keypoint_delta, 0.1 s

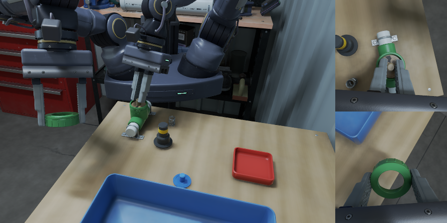R -189 282 385, 2 90 -44, -92 -16 -36, 56. L -69 346 568, -22 91 -37, -86 0 52, 11. Camera 433, 1 57 82, 100 -2 0

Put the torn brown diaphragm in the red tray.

R500500500491499496509502503 L500494499509500495491500506
